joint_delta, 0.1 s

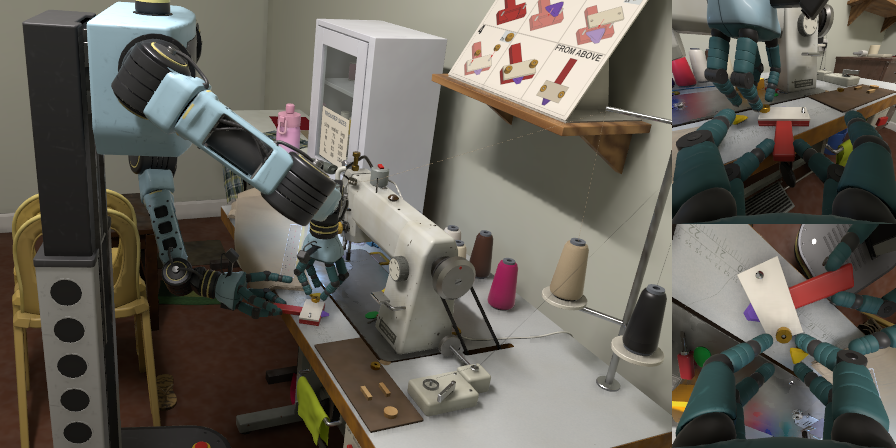R joints 59 19 -99 88 58 -68 -66, 393 -20 39, 3 4 -100, -79 61 0, 22, tips 19 -19 131, 19 19 131, -19 19 131, -19 -19 131. L joints -13 6 -64 65 -121 -58 -140, 302 -43 25, 95 -29 -8, -30 -96 0, 112, tips 19 70 129, 19 -59 132, -19 -18 131, -19 18 131. Torso joints 788. Base. Camera 178 -1288 738, 17 90 -39, 99 -15 8

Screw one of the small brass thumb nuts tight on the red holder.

R535492454504547528150501t500499500i500500500m500500500r500501500 L500500500500500500500499t500499500i500501500m500513495r500487495 B500500500
